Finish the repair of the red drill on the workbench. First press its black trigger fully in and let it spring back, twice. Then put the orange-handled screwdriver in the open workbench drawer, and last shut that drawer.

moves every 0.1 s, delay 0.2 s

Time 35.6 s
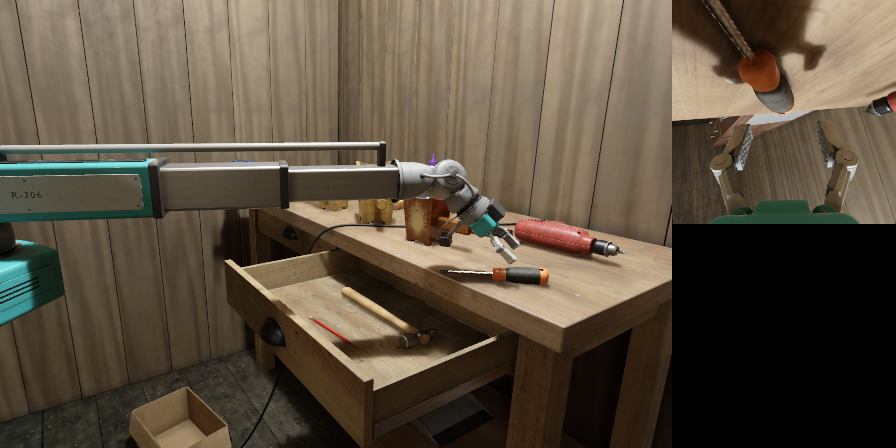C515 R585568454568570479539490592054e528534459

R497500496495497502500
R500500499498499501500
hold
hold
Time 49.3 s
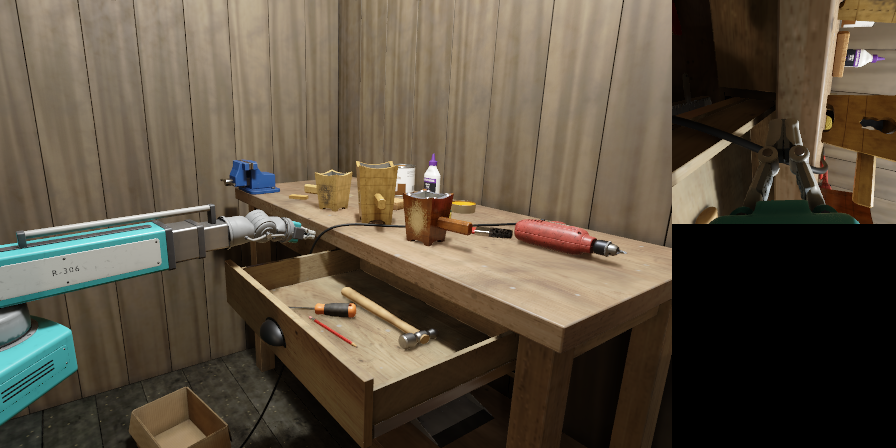C515 R479589560563531571520405523000e430574509

R494497511502500499500
R496498506
hold
hold
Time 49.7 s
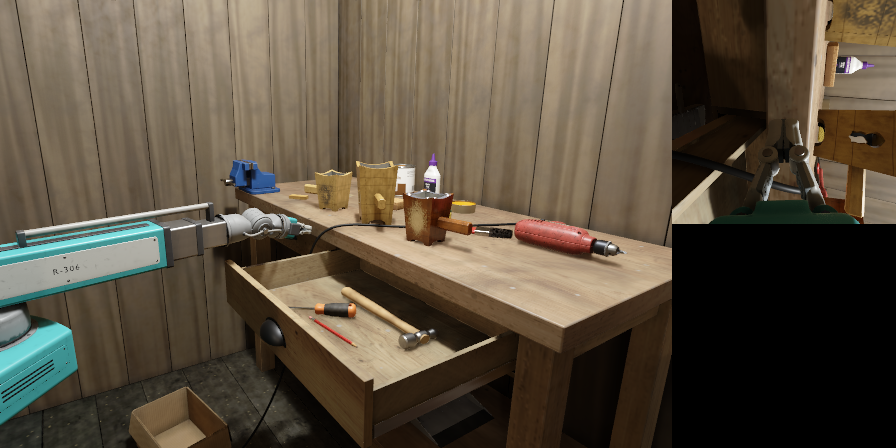C515 R476588565564528572519404521000e428574513

hold
hold
hold
R508501487499500501500
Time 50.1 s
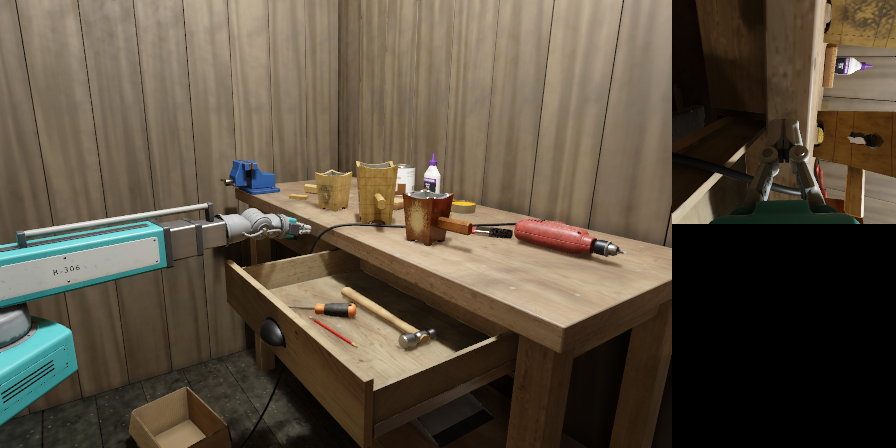C515 R476588565564527572518404520000e428574513

R516503472498500501500
R522503459498500501500
R524502451498500501500
R524500446499499500500
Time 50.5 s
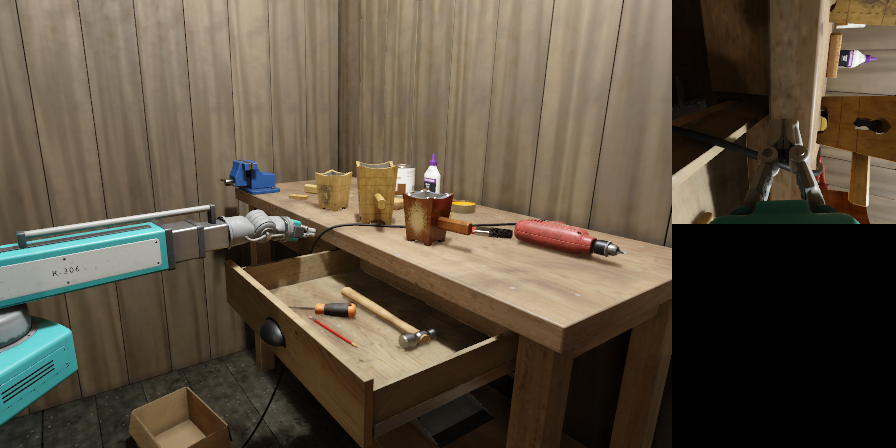C515 R482589555563530572519404522000e433574504

R522498444500499498500
R519496444500500496500
R518494443501500495500
R517493443502500495500
